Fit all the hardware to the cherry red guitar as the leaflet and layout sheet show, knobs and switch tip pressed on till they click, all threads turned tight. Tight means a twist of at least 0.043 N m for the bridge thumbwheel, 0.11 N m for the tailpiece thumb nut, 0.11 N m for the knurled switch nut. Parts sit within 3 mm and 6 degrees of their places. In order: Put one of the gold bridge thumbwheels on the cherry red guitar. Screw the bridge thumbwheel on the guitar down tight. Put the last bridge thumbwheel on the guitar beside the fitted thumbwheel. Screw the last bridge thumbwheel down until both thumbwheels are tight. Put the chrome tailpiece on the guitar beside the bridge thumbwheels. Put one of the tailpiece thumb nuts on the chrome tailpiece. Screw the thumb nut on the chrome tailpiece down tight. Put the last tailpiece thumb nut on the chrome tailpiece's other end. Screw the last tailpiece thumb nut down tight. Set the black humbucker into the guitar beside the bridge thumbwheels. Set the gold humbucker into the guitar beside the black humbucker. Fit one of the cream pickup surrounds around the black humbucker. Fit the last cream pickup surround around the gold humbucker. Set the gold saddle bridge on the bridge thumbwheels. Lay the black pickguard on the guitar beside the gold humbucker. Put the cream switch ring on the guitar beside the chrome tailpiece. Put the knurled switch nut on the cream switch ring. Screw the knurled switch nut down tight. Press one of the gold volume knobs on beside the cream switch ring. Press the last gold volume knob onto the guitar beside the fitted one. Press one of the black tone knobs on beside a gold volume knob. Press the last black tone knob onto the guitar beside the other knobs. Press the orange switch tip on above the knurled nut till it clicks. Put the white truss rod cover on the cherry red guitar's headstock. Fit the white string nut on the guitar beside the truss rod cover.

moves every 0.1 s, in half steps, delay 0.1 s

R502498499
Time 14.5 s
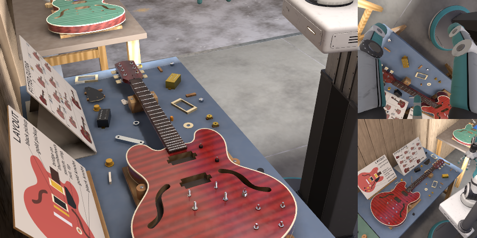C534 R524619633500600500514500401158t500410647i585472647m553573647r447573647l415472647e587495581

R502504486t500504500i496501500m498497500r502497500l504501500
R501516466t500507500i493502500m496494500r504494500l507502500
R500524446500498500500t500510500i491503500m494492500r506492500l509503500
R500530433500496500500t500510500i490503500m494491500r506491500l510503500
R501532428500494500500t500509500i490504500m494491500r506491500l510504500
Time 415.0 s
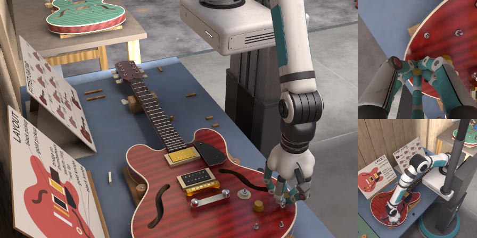C534 R556676424499600500442499581015t500485646i514495646m509513646r491513646l485495646e543536490

hold
R496502502
R494506501
R496508500499500498500
R498508501
R498508501
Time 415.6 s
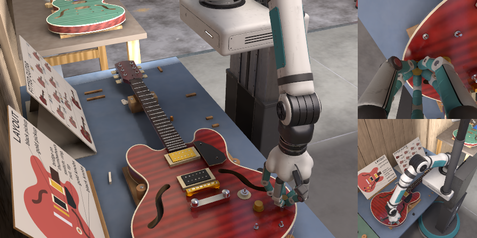C534 R555677424500600500441500581015t500485646i514495646m509513646r491513646l485495646e543537489

R499508503
R501510502
R501510502
R498510501
R499512503
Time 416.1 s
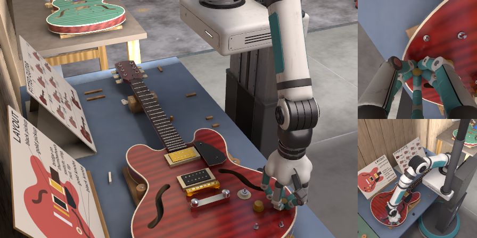C534 R555680423500600500442500581015t500485646i514495646m509513646r491513646l485495646e543538488

R499514503
R499518503
R499522503i493502497m494491495l511504494
R500500500t500507496i491503495m494490494r507490494l510504494
R498498501
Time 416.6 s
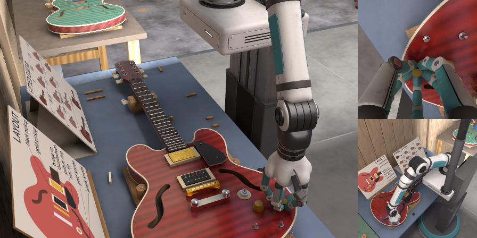C534 R555681424500600500442500581015t500485646i514495645m508513646r490513646l485495646e543540487

hold
R499500503
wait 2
Rt500506497i492502496m494491495r506491495l509502495
R499498503t500503499i497501498m498496498r503496498l504501498
Rt500499500i501500500m500501500r500501500l500501500
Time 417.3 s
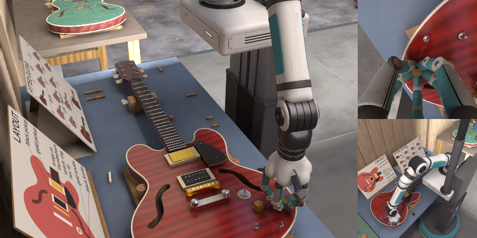C534 R555681423500600500442500581015t500485645i514496645m508513646r490513646l485495646e543539488

R499494503l499500500
R499478503m501501500r499501500
R499454503t500499500i501500500l499500500
R493422504t500498500i502499500m501501500r499502500l498499500
R481400507500502500500t500496500i504498500m503503500r498503500l497499500
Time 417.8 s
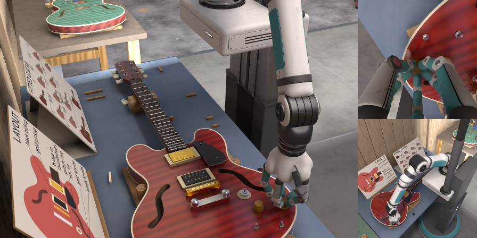C534 R555676423500600500442500581018t500484646i515495645m509514646r490515646l483495646e542535490

R456394515500504500500t500496500i504498501l497499500
R429402524500504500500i504499501m503503500
R406420532500504500500t500498500r499501500
R390440535503506501500
R380460538503508501500
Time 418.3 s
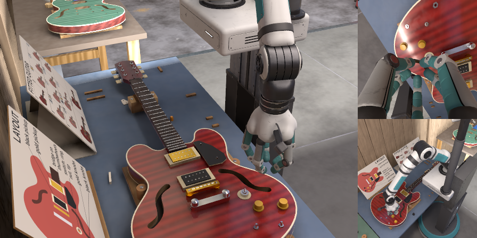C534 R541651428501600499444501583027t500479646i520494646m512517646r488518646l480494646e534517502

R377474540501510502500
R375486541501510502500t500499500
R375492541500510500500t500499500
R377496544500512500500t500500501
R379498548501512502500
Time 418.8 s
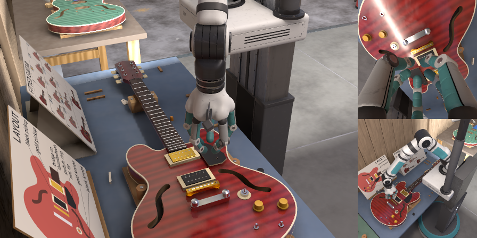C534 R508645437501600499451501587028t500478646i520494646m513518646r487518646l480494646e519510510

R380498551501512502500
R382498555501512502500
R384498563501512502500
R388498570501512502500
R392498575501512502500
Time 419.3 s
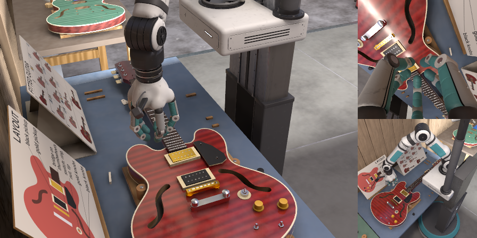C534 R475645450501600500461501592028t500478647i521494646m513518646r487518646l480494646e505509516

R396498577501512502500
R398498583501512502500
R404498589501512502500
R408498593501512502500
R413498598501512502500
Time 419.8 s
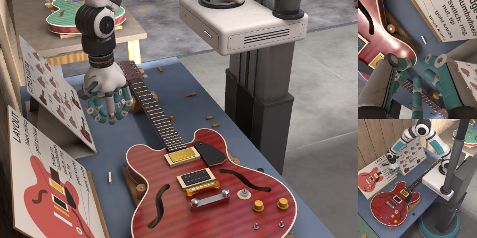C534 R447645471501600500472500596028t500478647i521494646m513518646r487518646l480494646e493508525

R417498602500512500500
R421498605500512500500
R425498609501512502500
R432500613501512502500
R440498616501512502500
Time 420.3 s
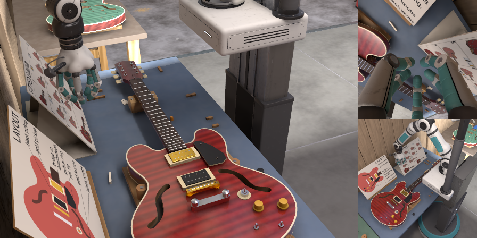C534 R424645497501600500483501599028t500478647i521494646m513518646r487518646l480494646e483508536

R444498620501512502500
R450498624501512502500
R458500625501512502500
R466498627501512502500
R472498631502512499500
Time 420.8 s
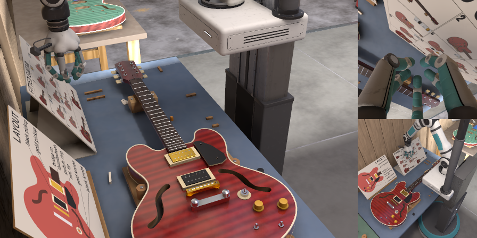C534 R409645528500600499494501600028t500478647i521494646m513518646r487518646l480494646e476509550

R479498632502514499500
R485500631501514502500
R493498632501512502500
R500498632503512501500
R501498631502512499500
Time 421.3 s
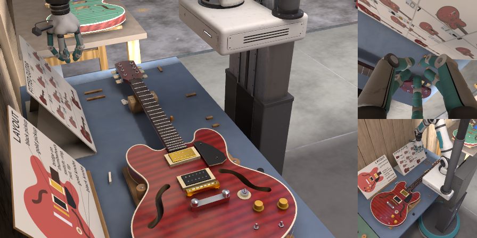C534 R402645563500600499506501600028t500478647i521494646m513518646r487518646l480494646e473509565

R501498631502512499500
R494498631501512502500
R487500630501512502500
R470500623502512499500
R447500608502512499500
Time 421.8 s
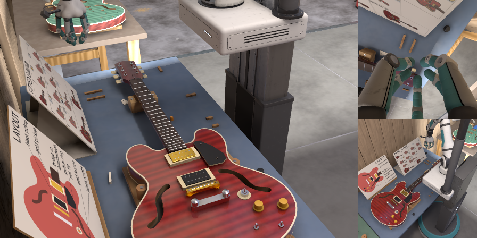C534 R400645598500600499517501598028t500478647i521494646m513518646r487518646l480494646e472512581

R416502560503510501500
R394510511503510501500
R394540477503508501500
R412576468501508502500
R442604473501506502500
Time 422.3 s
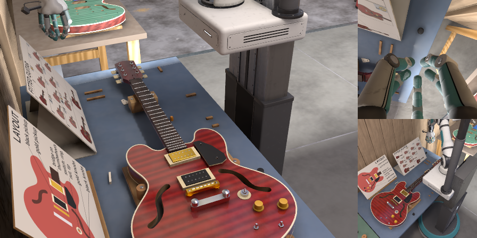C534 R378649611501600500527500596028t500478647i521494646m513518646r487518646l480494646e458529587

R467618483501506502500
R486620489
R496612496499502503500
R501586497
R503558496
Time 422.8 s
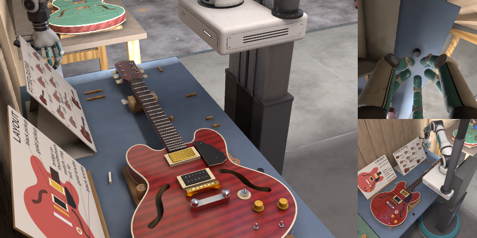C534 R368679607501600500531500595028t500478647i521494646m513518646r487518646l480494646e446553587

R503528496
hold
hold
hold
hold
hold
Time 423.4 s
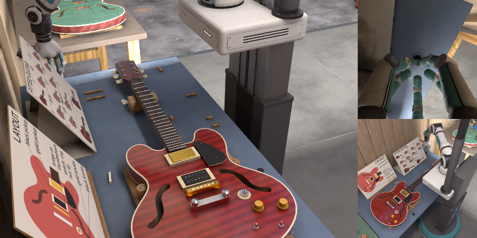C534 R368687606500600500531500595028t500478647i521494646m513518646r487518646l480494646e445559587

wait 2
R508508498500502500500
R512518501
R510528502
R503532501501500502500
R502532499
R504524498
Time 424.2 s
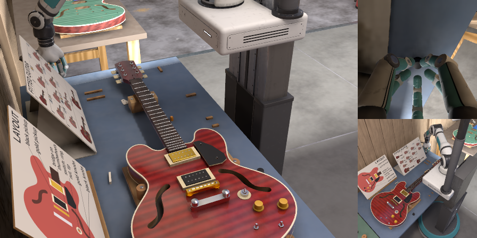C534 R369693607500600500532500595028t500478647i521494646m513518646r487518646l480494646e444563588

R502510499
R502502499
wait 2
Rt500504500i497501500m498497500r501497500l502501500
Rt500505500i496501500m497496500r502496500l504501500
Rt500505499i496501500
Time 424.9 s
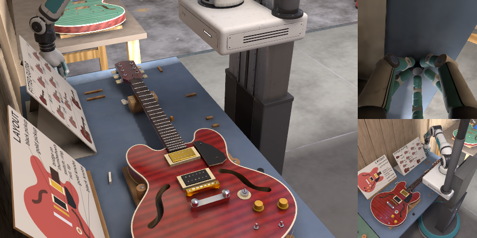C534 R369696607500600500532500595027t500479647i520494646m513518646r487518646l480494646e443566588

Rt500506500i495501500m497496500r503496500l504501500
Ri496501500m497496500r503496500l504501500
Rt500499500i496501500m499498500r503496500l504501500
Rt500502498i497501498m498497498r502497498l503501499
Rt500506496i493502496m495493495r505494495l507502496
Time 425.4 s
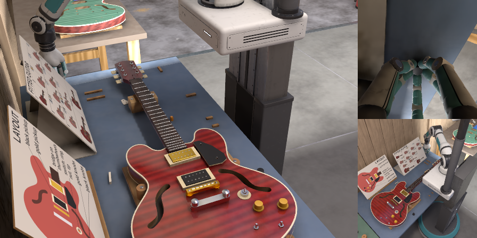C534 R369696607500600500532500595018t500484648i516495647m510514648r490514648l484495647e443566588

Rt500510495i489504493m492490493r507491493l510504494
Ri489504493m493490493r507491493l510504493
hold
hold
R502476499r507491494
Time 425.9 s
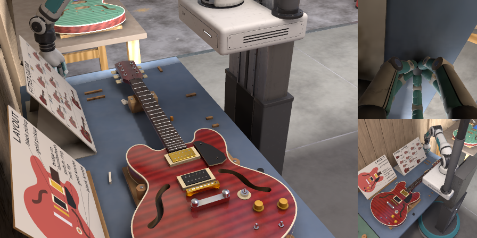C534 R369696607500600500532500595015t500485646i514495646m509513646r490513646l485495646e443566588

R502450499
R502418499
R504398500
R502382499
R504376498
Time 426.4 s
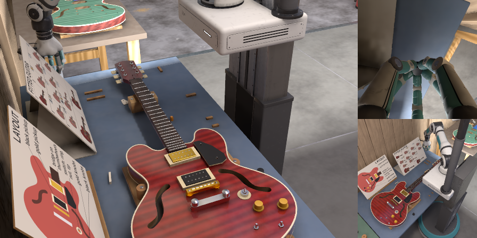C534 R369681607499600500532500595015t500485646i514495646m509513646r490513646l485495645e446553587

R504378498
R504388498
R502412499
R502436499
R502466499
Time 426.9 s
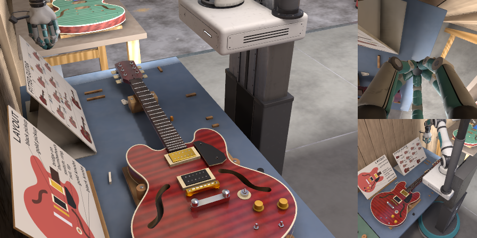C534 R369652606499600500532500595015t500485646i514495646m509513646r490513646l485495645e454535585

hold
hold
hold
hold
B499501500
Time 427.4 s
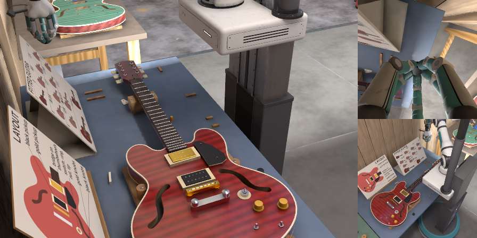C534 R369648606500600500532500595015t500485646i514495646m509513646r490513646l485495645e455533585

B498505500
B495510500
B492516500
B489522500
B486528500
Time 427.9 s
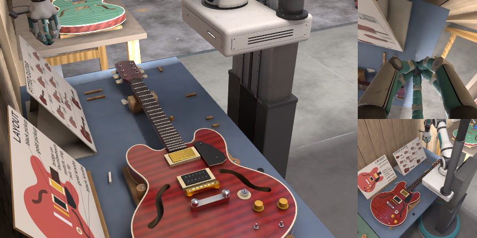C534 R373648603500600500532500595015t500485646i514495646m509513646r490513646l485495645e458533582

B484532500
B482536500
R503498501 B480541500
B477545499
Rt500509495i490502495l509503495 B476548499
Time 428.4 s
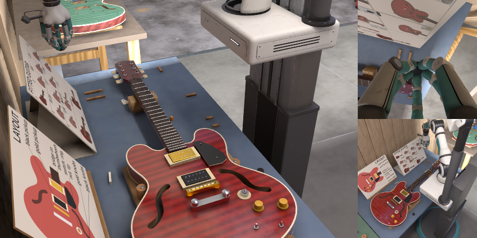C534 R389648589500600500532500595015t500485646i514495646m509513646r490513646l485495645e473533569

B474551500
B473554500
B472556500
B472557500
B471558500
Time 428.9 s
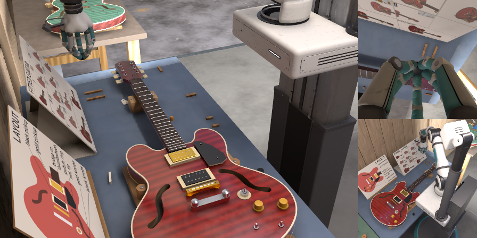C534 R413648568500600500532500595015t500485646i514495646m509513646r490513646l485495645e496533548

B471558499
B471558499
B471557500
B471556500
B473554500
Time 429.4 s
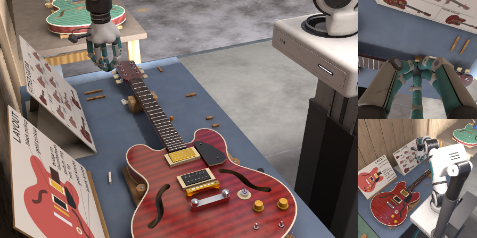C534 R438648545500600500532500595015t500485646i514495646m509513646r490513646l485495645e521533525

B474552500
B475549500
B477546500
B479542500
Ri490504494r506490494 B481538500
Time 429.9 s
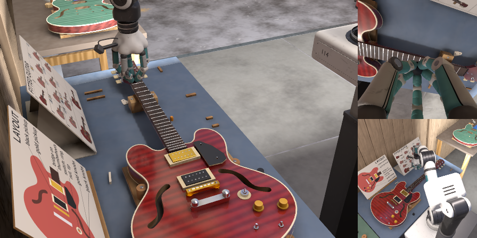C534 R460648525500600500532500595015t500485646i514495646m509513646r490513646l485495645e544533505

B484533500
B486528500
B488523499
B491517499
B494512500
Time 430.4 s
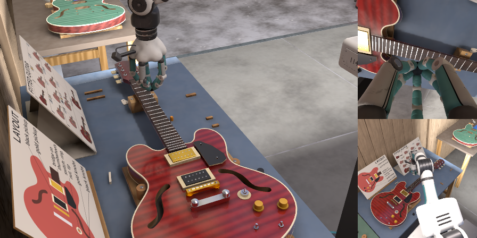C534 R473648513500600500532500595015t500485646i514495646m509513646r490512646l485495645e557533492

B497506501
hold
hold
hold
hold
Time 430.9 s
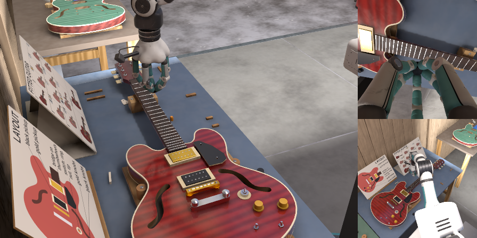C534 R475648511500600500532500595015t500485646i514495646m509513646r490512646l485495645e560533489

hold
hold
hold
R514502479i490502495m494490494r507491494l508504496
R528506457
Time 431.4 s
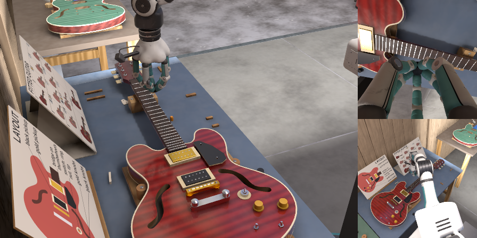C534 R475648511500600500532500595015t500485646i514495646m509513646r490512646l485495645e560533490

R542508432
R551510414
R558514401
R561516395
R562518392
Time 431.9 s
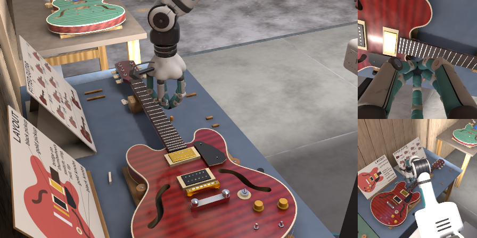C534 R487652490499600500532500595015t500485646i514495646m509513646r490513646l485495646e565524481

R562518392
R563516394
R563516394
R563516394
R563518394
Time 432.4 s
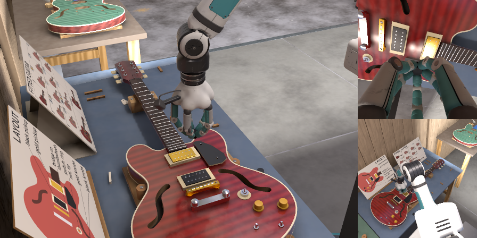C534 R504657462499600501532500595015t500485646i514495646m509513646r490513646l485495646e570517468

R562518397
R562520397
R561520395i490503495l509503495
R561520395
R562522397499498498500
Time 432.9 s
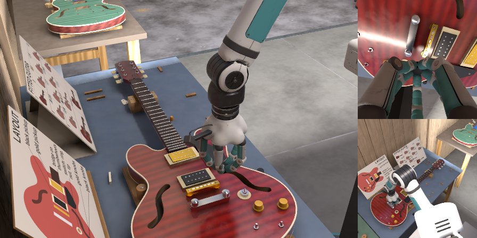C534 R521662434499600501532500595015t500485646i514495646m509513646r490513646l485495646e575515453

R561526400
R556532407
R547536420
R532536448
R517534476
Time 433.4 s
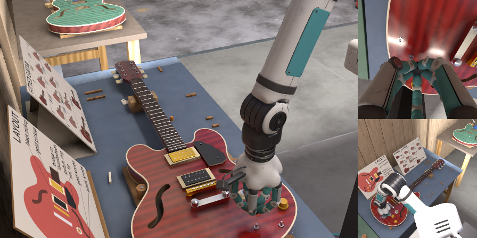C534 R535671409500600501531499595015t500485646i514495646m509513646r490513646l485495646e578518437

R506520495
R503506501
hold
R502498504498500501500
hold
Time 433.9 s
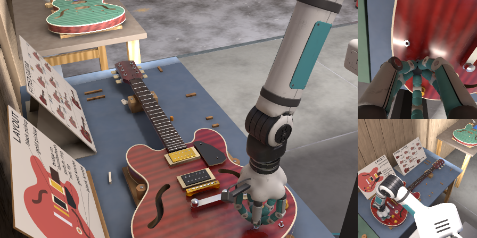C534 R537675407500600500531500595015t500485646i514495646m509513646r490513646l485495646e577522433

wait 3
R500498504
hold
Ri490504494
hold
hold
R501502502
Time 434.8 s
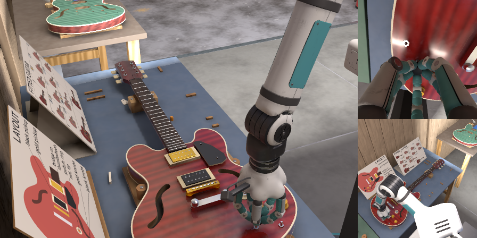C534 R537675408500600500531500595015t500485646i514495646m509513646r490513646l485495646e576522434

R499506503
R498508501
R501508502
R501508502
R501508502
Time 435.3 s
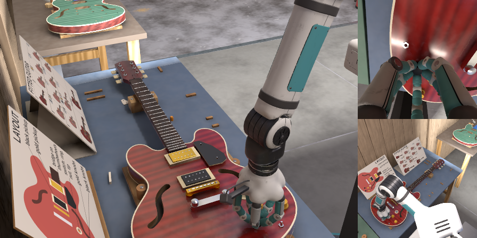C534 R536677407500600500531500595015t500485646i514495646m509513646r490513646l485495646e575523433

R501508502
R502508504
R502510504
R501510502
R501508502
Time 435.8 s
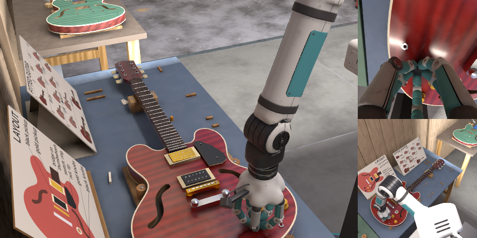C534 R536679408500600500531500595015t500485646i514495646m509513646r490513646l485495646e574525432

R501510502
R501514502
R501516502
R502520504
R502522504m493490494l510503495
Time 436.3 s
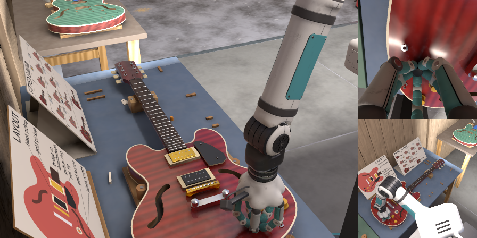C534 R536681407500600500531500595015t500486646i514496645m509513646r490513646l485495645e573526431

R501498502
hold
hold
hold
hold
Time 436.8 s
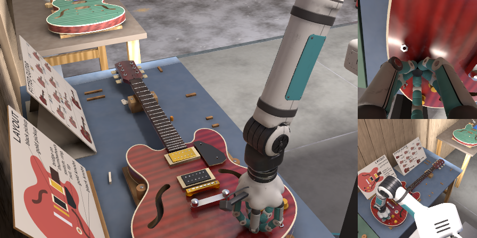C534 R536681407500600500531500595015t500486646i514496645m509513646r490513646l485495646e574526432

hold
Rt500506497i492502496m494491495r507491495l509503495
R502498504t500503499i496501498m497496498r503496498l504501498
R502496504t500499500i501500500m500501500r499500500l499500500
R502494504r500501500
R503480510m501501500r499501500l499500500
R506466521t500500499i500500499
R515462555500494500500t500499499i502500500m502502500r498502500l498500500
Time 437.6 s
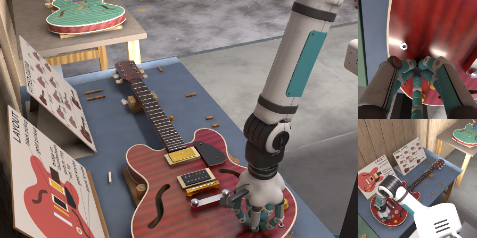C534 R536678408500600500531500595019t500483647i516496646m510514646r489514646l483494646e574525432

R524470591500486500500t500496500i504499500m502503500r498503500l497499500
R529480615500480500500t500495501i504498501m502503500
R531488623502478499500i503498501m502502500l497499500
R533494627502476499500t500498500i502498501
R534500629500476500500r500501500
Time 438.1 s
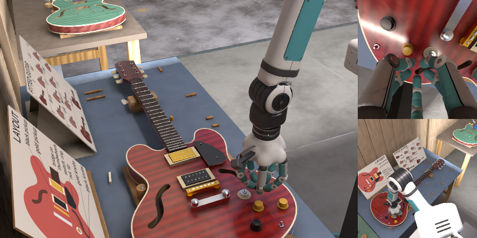C534 R542672435500600500516500599026t500479646i519494646m512517646r487517646l480493646e576515446

R532508630500476500500t500499500i501499500
R532518625502476499500i501500500
R528536609502478499500
R525552588502480499500
R514556554502486499500
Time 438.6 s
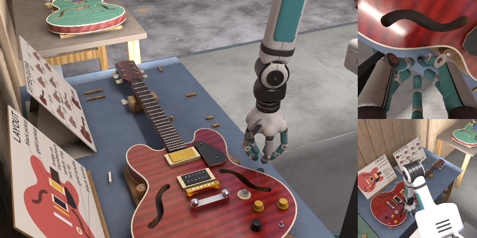C534 R550678466500600500496500600028t500478646i520493646m513517646r487518646l479493646e572515466

R504548521501492502500
R502528504
R503508501500500500500
hold
hold
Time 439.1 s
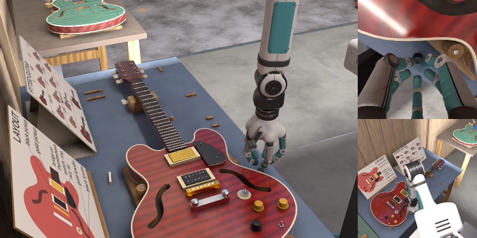C534 R551686471501600500490500600028t500478646i521493646m513517646r487518646l479493646e565523471

R499510498
R497524499501498502500
R500532500
R503534501
R503532501
